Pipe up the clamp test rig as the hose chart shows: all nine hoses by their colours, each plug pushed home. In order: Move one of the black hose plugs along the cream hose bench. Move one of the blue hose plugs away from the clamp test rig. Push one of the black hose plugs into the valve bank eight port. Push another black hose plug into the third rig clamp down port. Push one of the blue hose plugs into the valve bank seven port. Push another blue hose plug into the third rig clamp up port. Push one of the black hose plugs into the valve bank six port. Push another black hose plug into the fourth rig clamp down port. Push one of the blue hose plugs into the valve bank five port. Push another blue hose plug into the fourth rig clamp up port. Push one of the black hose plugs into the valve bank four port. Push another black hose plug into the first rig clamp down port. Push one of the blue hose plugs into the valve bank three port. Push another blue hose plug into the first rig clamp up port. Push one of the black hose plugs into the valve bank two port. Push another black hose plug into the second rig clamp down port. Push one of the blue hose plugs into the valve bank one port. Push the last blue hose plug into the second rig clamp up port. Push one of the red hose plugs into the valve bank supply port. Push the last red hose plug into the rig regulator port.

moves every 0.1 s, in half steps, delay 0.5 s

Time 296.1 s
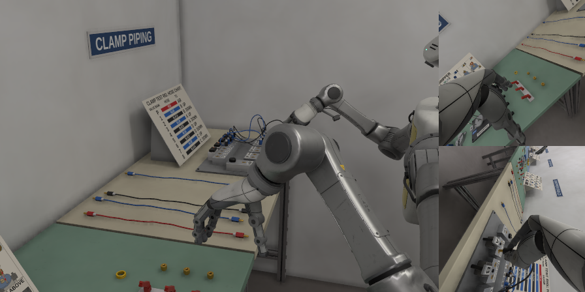C519 R561621638443572540441498419000t517538634i518560636m507549567r489547560e669632635 L506606417500600500589500455104t509510633i525388635m507387635r489387631e577612359

R472556505t504535483
R494548501t504535483
R504532501t504535483
Rt504535483
R500502500t504535483
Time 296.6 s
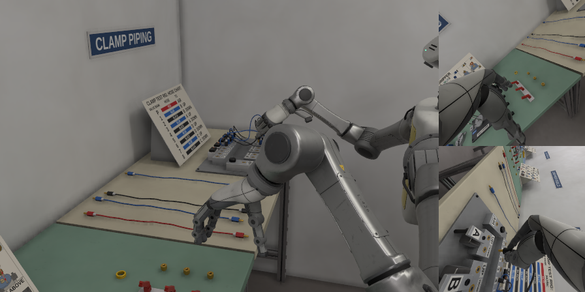C519 R537626642443573539439495421000t517538634i518560636m507549567r489547560e650632634 L506606417500600500589500455104t509510633i525388635m507387635r489387631e577612359

Rt504535483
R502500500t504535483
Rt504535483
Rt504535483
Rt504535483
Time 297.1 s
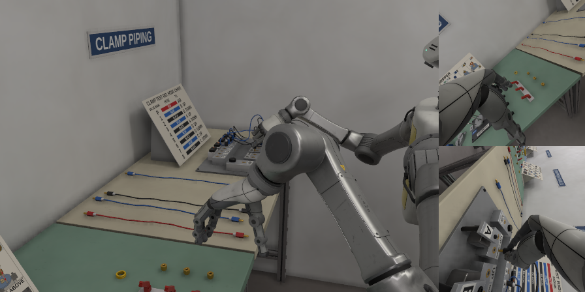C519 R536633642443572539439495421000t517538634i518560636m507549567r489547560e651636632 L506606417500600500589500455104t509510633i525388635m507387635r489387631e577612359

R502502502498502502500t504535483
R504508501496504503500t504535483
R504514501496504503500t504535483
R504514501t504535483
R502512500t504535483
R502510500t504535483
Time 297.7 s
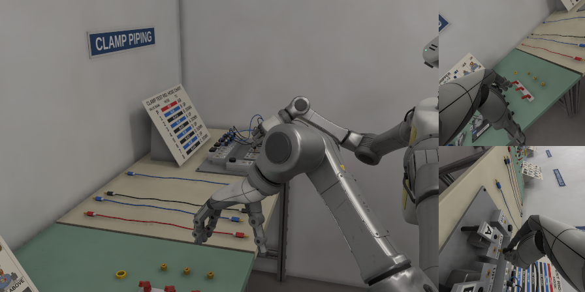C519 R536633642443572539439494421000t517538634i518560636m507549567r489547560e651637631 L506606417500600500589500455104t509510633i525388635m507387635r489387631e577612359

R502508500t504535483
R502506500t504535483
Rt504535483
Rt504535483
Rt504535483
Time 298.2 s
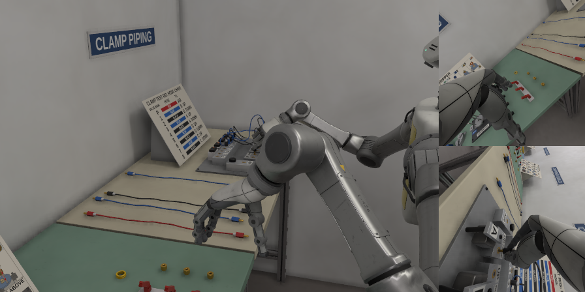C519 R536637642443572539437492423000t517538634i518560636m507549567r489547560e652639630 L506606417500600500589500455104t509510633i525388635m507387635r489387631e577612359

Rt504535483
Rt504535483
R502504500t504535483
R502508500t504535483
R502516502t504535483
R500522502t504535483
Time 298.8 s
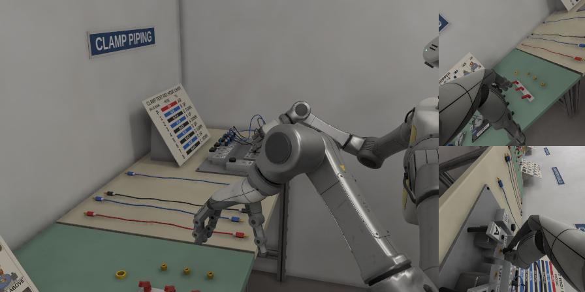C519 R536638642442572539437492423000t517538634i518560636m507549567r489547560e652639630 L506606417500600500589500455104t509510633i525388635m507387635r489387631e577612359

R500524502t504535483
R500526502t504535483i508463479
R498522502t504535483
Rt504535483
Rt504535483
Rt504535483
R500514502t504535483
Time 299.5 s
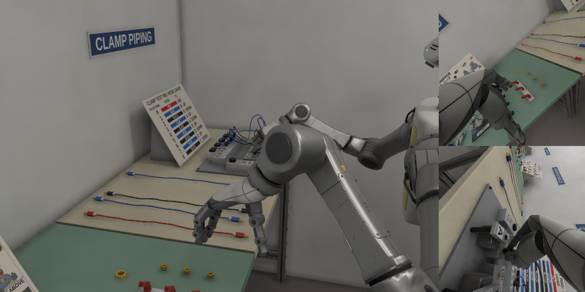C519 R536640642442571539437492423000t517538634i517560636m507549567r489547560e653641629 L506606417500600500589500455104t509510633i525388635m507387635r489387631e577612359

R500506502t504535483
R502500502t504535483
R502496502t504535483
R502494500t504535483
Rt504535483
Rt505535483
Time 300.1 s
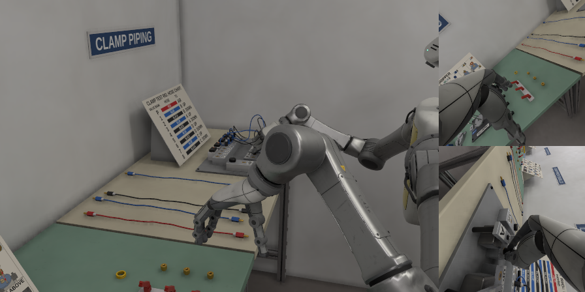C519 R536640642442571540437492423000t517538634i517560636m507549567r489547560e653641629 L506606417500600500589500455104t509510633i525388635m507387635r489387631e577612359

Rt504535483
Rt505535483
R502496500t502519493i504480492
R502500500t500501500i500499500
R502502500t500499500i499500500
Rt500499500i497500499
R502502502t500500499i499500499
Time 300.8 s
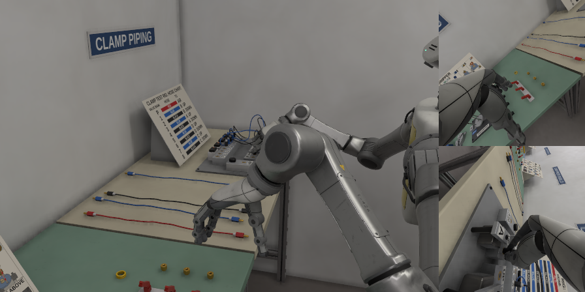C519 R536640642443572539437492423000t517538634i517560636m507549567r489547560e653640629 L506606417500600500589500455104t509510633i525388635m507387635r489387631e577612359

Rt500500499i499501499
Rt499496499i498504499m500500501
Rt499492500i498509499m500500502r500498505
Rt499494501i498509500m500499508r500497507
Rt499498501i499505500m500499505r500497507
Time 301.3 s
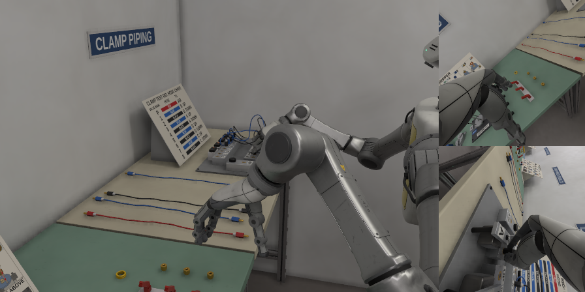C519 R536640642442572539437492423004t516536634i518563636m507549567r489547560e653640629 L506606417500600500589500455104t509510633i525388635m507387635r489387631e577612359

Ri500500501m499499508r500499506
Ri500498500m499500506
Rt500501500
Rr500500501
R506496499m500500501
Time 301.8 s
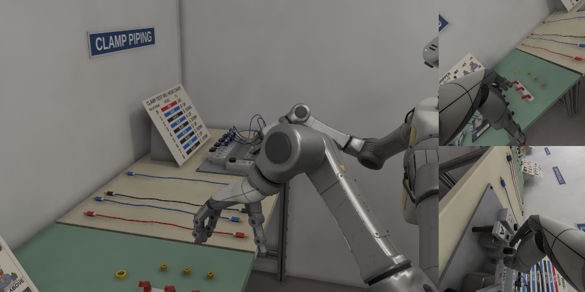C519 R536640642443572539437492423015t515529634i516573635m507547573r489544567e653640629 L506606417500600500589500455104t509510633i525388635m507387635r489387631e577612359

R520478488m500500501e508500501
R535456478
R542432472
R542414470500500498500
R526406465497498492500
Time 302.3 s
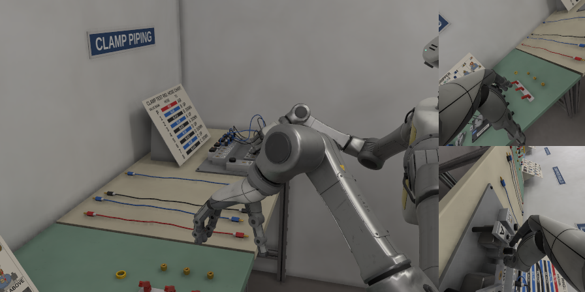C519 R536640642443572539437492423012t515530634i516571635m507547579r489544571e653640629 L506606417500600500589500455104t509510633i525388635m507387635r489387631e577612359

R507410460495494485500
R487436449492490475500
R474464442490488467500
R467482437490488465500
R467488437488486466500e403460489
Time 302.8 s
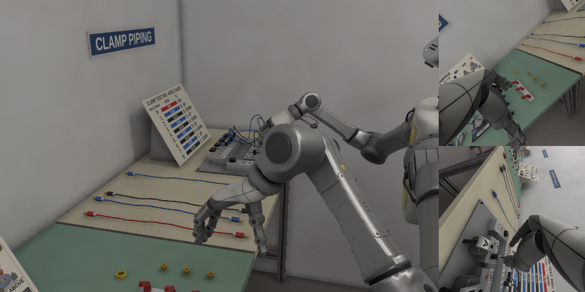C519 R545622635444573539437493422012t515530634i516571635m507547580r489544571e656633634 L506606417500600500589500455104t509510633i525388635m507387635r489387631e577612359

R467492437486486466500
R465496437486486468500
R465500439486486468500
R467506439486486468500
R467520439484484468500
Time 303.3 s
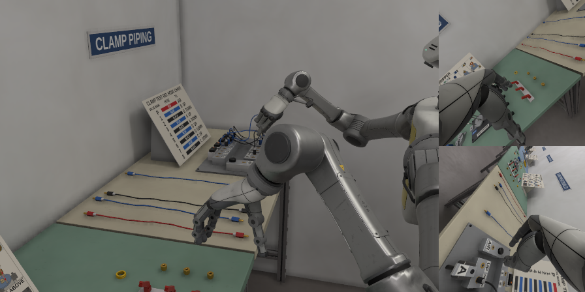C519 R539613619463589527445503417012t515530634i516571635m507547580r489544571e634618637 L506606417500600500589500455104t509510633i525388635m507387635r489387631e577612359

R465536439485484470500e432490459
R465560441485486472500e444498461
R470578446485486474500
R476584453486488478500
R479580461487490482500
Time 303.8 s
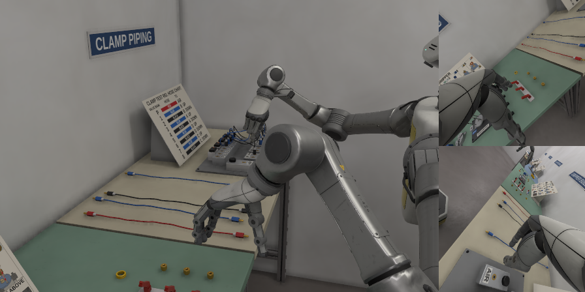C519 R530616602489599512458506409012t515530634i516571635m507547580r489544571e612610629 L506606417500600500589500455104t509510633i525388635m507387635r489387631e577612359

R485564470490494488500
R490546479494496491500
R496526489497498496500
R499510496498498498500
R502502500
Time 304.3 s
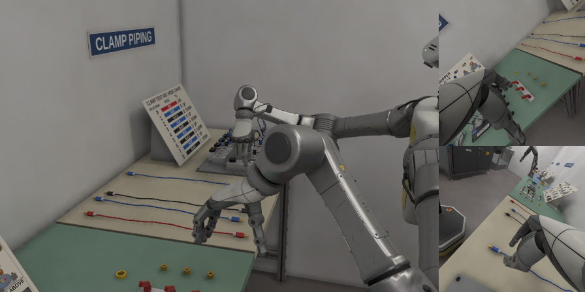C519 R523635588512599498471502404012t515530634i516571635m507547580r489544571e599613618 L506606417500600500589500455104t509510633i525388635m507387635r489387631e577612359

hold
hold
hold
R502512500t500503500i500496500
R500526500t501505500i501495500
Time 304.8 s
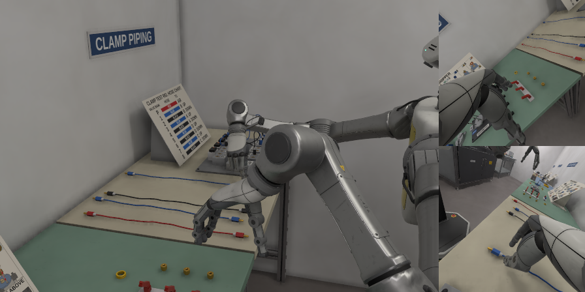C519 R521642585517598495473500404012t515530634i516571635m507547580r489544571e596615614 L506606417500600500589500455104t509510633i525388635m507387635r489387631e577612359

R498530500502500502500i501495500
R500526502t501504500i501495500
R502522502t500502500i500498500
R504516501t501508498i501492498m500500499r500500499
R516508497t500501500i500499500m500500501r500500501
R531502493t500501500i500499500r500500501
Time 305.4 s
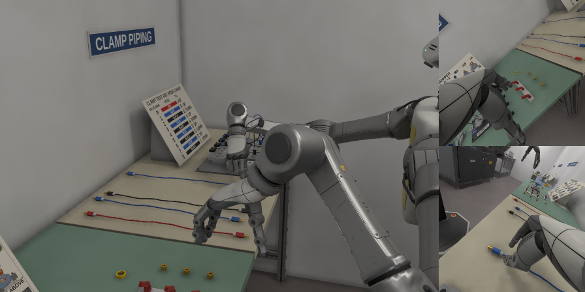C519 R521646585517598495473500404007t516534634i517567636m507547580r489544571e597617614 L506606417500600500589500455104t509510633i525388635m507387635r489387631e577612359

R547498488t500508497i501492497m500500498r500500499
R554498486498502500500t501511497i502489496m500500496r500500497e539534514
R562500485t500508497i501492497r500500497
R566500482t499503499i500497499m500500497r500500497
R568500482t499501500m500500497r500500497
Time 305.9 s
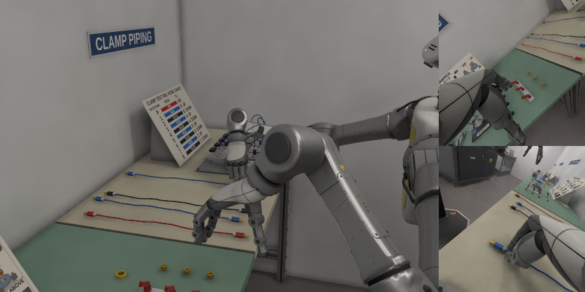C519 R522651584516599496473501404000t517539634i518561635m507547580r489544571e600620615 L506606417500600500589500455104t509510633i525388635m507387635r489387631e577612359

R566500482t499500500m500500497r500500497
R558500486500502498500m500500497r500501497
R551500487t500502500
R539502491t499502500m500500498
R527502493t499502500r500501499
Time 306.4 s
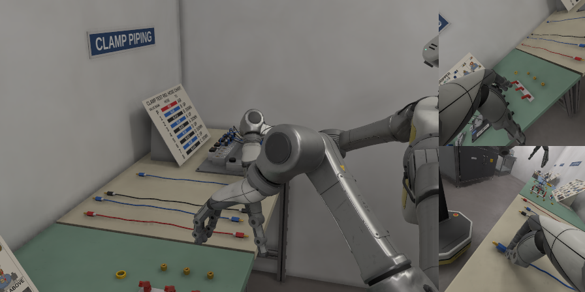C519 R537650580515599496472500404000t518544632i518556633m507547576r489544568e612629620 L506606417500600500589500455104t509510633i525388635m507387635r489387631e578612359

R516500497498500498500i500499500
R508498499t499495501i499506502m500500505r500499506
Ri499506502r500499506
Rm500500504r500499506
Rm500500502
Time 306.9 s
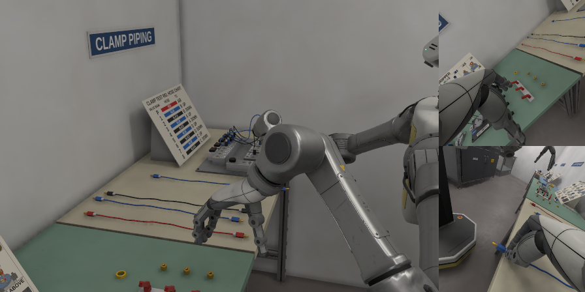C519 R550650576516599496471501404000t517543633i518556633m507547572r489545564e621633623 L506606417500600500589500455104t509510633i525388635m507387635r489387631e578612359

Rm500500502
R502500500502500498500t500497500i500503500m500500502
R500500500505502491500t499494500i499506500m500500502
R500500498509504482500t499492500i499508500m500500502
R504504497512506478500e471464507
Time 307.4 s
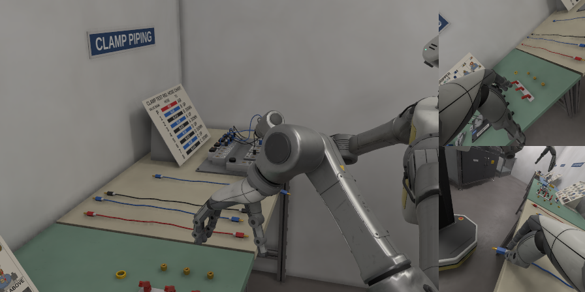C519 R551650576516599495471500404000t517539634i517562635m507547577r489544571e622633623 L506606417500600500589500455104t509510633i525388635m507387635r489387631e578612359

R505508495514506475500e474456513
R510512496514506475500e477460510
R511514496512506476500e478472502
R510512496512506478500e476470500
R506506497511506480500e475470498
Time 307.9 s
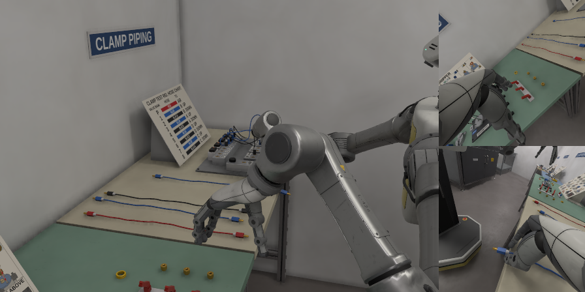C519 R551651576527596501469509405011t515532634i516569635m507547580r489544571e617629623 L506607417500600500589500455104t509510633i525388635m507387635r489387631e578612359

R504502499508504486500
hold
hold
R502498500500500500500
hold
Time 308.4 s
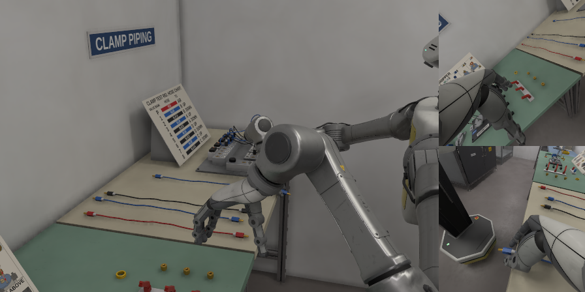C519 R554654575548587509468527409012t515531634i516570635m507547580r489544571e611620625 L506606417500600500589500455104t509510633i525388635m507387635r489387631e577612359

hold
Rt500501500i500499500
R502500502500502500500t500504500i500496500
Ri500496500
Rt500503500i500495500
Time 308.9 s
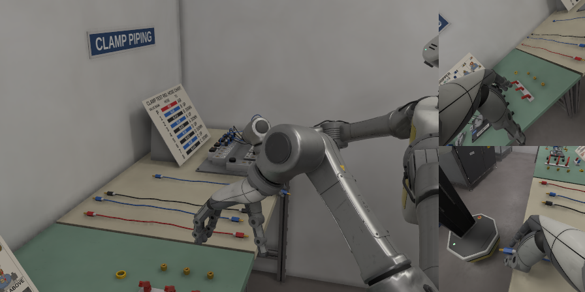C519 R554654575551586510469530410012t515531634i516570635m507547580r489544571e610619624 L506606417500600500589500455104t509510633i525388635m507387635r489387631e578612359

Rt500503500i500495500
Rt500503500i500495500
Ri501495500
Rt500499500i501498500
Rt501513496i502487495m500500498r500500499
Rt503527489i505474487m500500496r500500497
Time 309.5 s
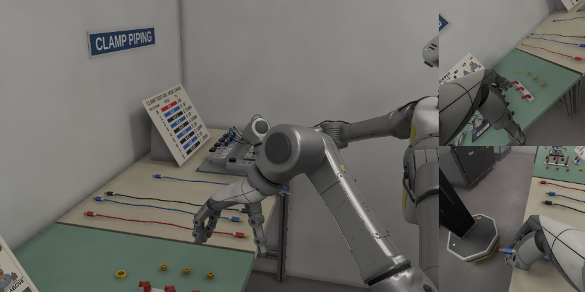C519 R554654575551586510468530410006t516534634i517565635m507547580r489544571e610619624 L506606417500600500589500455104t509510633i525388635m507387635r489387631e578612359

Rt505537483i507467481
Rt505536483m500500497r500500497
R502494500498498502500t505536483m500500497r500500497
R504474499498496511500t505535483m500500497r500500497
R506450501497494519500t504535483m500500497r500500497
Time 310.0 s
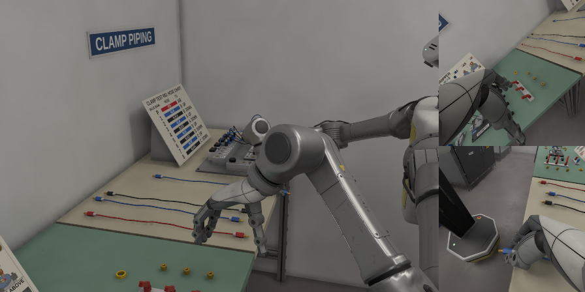C519 R554654575551586510468530410001t516536634i517560635m507547579r489544570e611619624 L506606417500600500589500455104t509510633i525388635m507387635r489387631e578612359

R509428503496490525500t504535483m500500497r500501497
R509416503493488532500t504535483m500500497r500501497
R510410500494488534500t504535483m500500497r500501497
R510408500494486534500t504535483m500500497r500501498
R508408501492486534500t504535483m500500497
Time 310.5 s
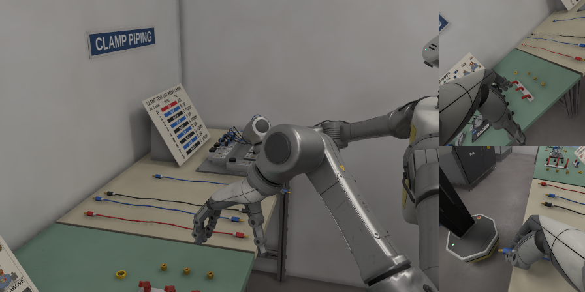C519 R554651575546588510468527409000t516537633i518560635m507548574r489544565e612618626 L506607417500600500589500455104t509510633i525388635m507387635r489387631e578612359

R509408503492486534500t504535483m500501498r500501499
R511406504494486536500t504535483
R513402506494488536500t505535483e513476514
R517396507494488534500t505535483
R522392508496488533500t505535483
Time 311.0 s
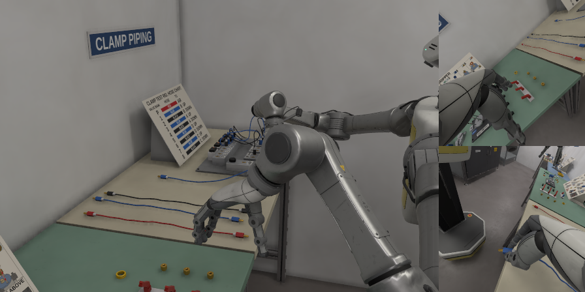C519 R554631575521597510472515405000t516537633i518560635m507548570r489545561e616611631 L506606417500600500589500455104t509510633i525388635m507387635r489387631e578612359

R526390512499488529500t505535483
R529390517501490526500t505535483
R531390517502492524500t505535483e506452511
R534392518502492524500t505535483e503450508
R534392518502492522500t505535483e505448507
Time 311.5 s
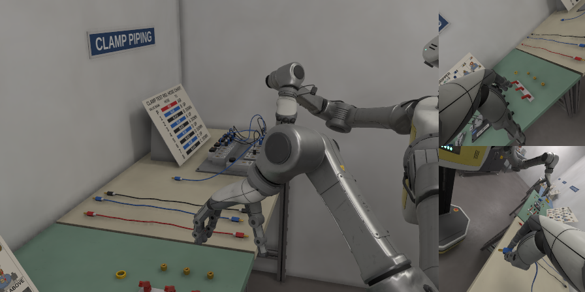C519 R556603576484599504482501402001t516537633i518560635m507549568r489546560e621601637 L506606417500600500589500455104t509510633i525388635m507387635r489387631e578612359

R532392519502492522500t505535483i507468482e503446506 Le500496498
R534392518502492522500t505535483e501448504
R534396520502492524500t505535483
R538412530502498524500t505535483
R540444542502504522500t505535483
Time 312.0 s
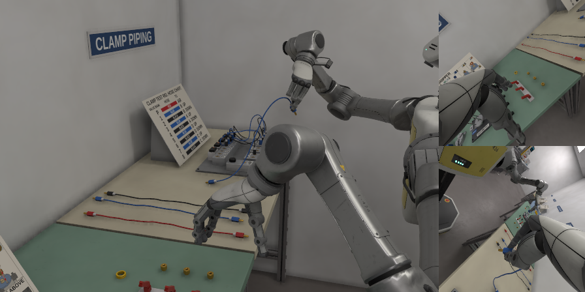C519 R562574580460592503491499400001t516537633i518560635m507549568r489546560e623587640 L506606417500600500589500455104t509510633i525388635m507387635r489387631e578612359

R533510547500512514500t505535483
R522570547500520502500t505535483e567564523 Le498496500
R514600546499524496500t505535483e570578518
R511604543499522494500t505535483e573580514
R513604538499522494500t505535483e574576507
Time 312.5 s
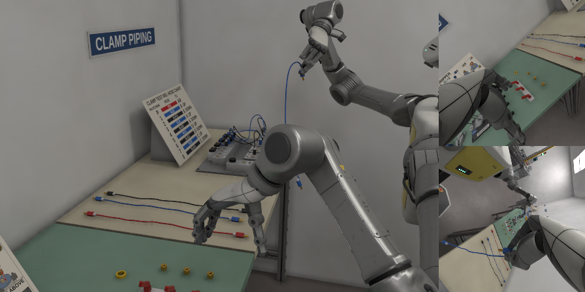C519 R569549585444583502496499400001t516537633i518560635m507549568r489546560e625576641 L506606417500600500589500455104t509510633i525388635m507387635r489387631e578612359

R513604538499522494500t505535483e573574501
R513604538499522494500t505535483e570574496
R511604539499522494500t505535483e572572492
R511604541499524494500t505535483e569568486
R511604541499524494500t505535483
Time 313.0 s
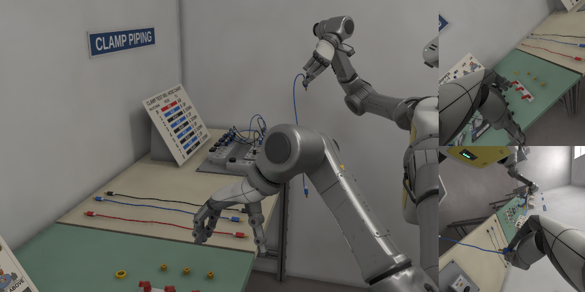C519 R574568598442581512478499402001t516537633i518560635m507549568r489546560e647595646 L506606417500600500589500455104t509510633i525388635m507387635r489387631e578612359

R511602541499524496500t505535483
R511596541499526496500t505535483
R510578543502530498500t505535483
R506556544504536501500t505535483
R501532540507538503500t505535483
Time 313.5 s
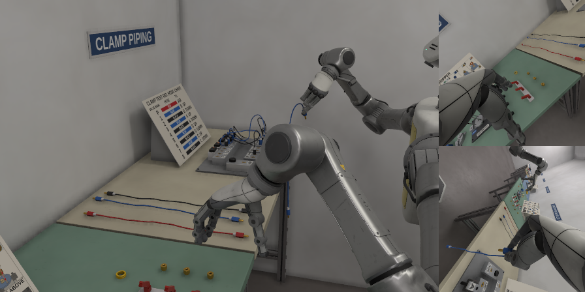C519 R577596609450584522458499409001t516537633i518560635m507549568r489546560e666614643 L506606417500600500589500455104t509510633i525388635m507387635r489387631e578612359

R498512537507538505500t505535483e515502495
R496496533507538505500t505535483
R494490534507538507500t505535483
R486486535509538507500t505535483
R474486539509536507500t505535483
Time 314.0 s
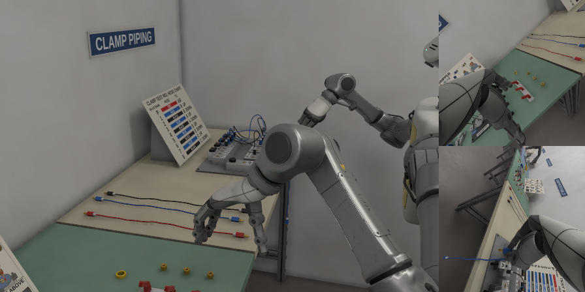C519 R579617621459584536434500424001t516537633i518560635m507549568r489546560e681622639 L506606417500600500589500455104t509510633i525388635m507387635r489387631e578612359

R451488543507534507500t505535483
R427492547508530509500t505535483
R409498546507520507500t505535483i507468483
R399504540505510505500t505535483
R395504537505504505500t505535483
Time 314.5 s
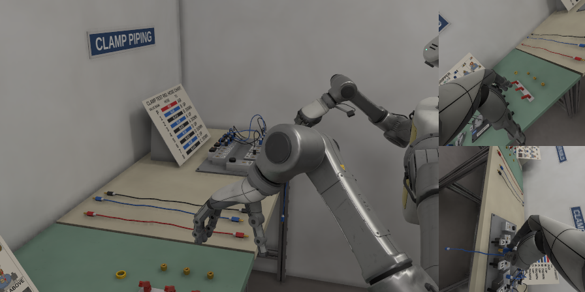C519 R577616632471579554413501451001t516537633i518560635m507549568r489546560e679619640 L506606417500600500589500455104t509510633i525388635m507387635r489387631e578612359

R395504537503502506500t505535483i507468482
R393504537503502506500t505535483
R392506535505502505500t505535483
R392506535505502505500t505535483
R392506535505502505500t505535483
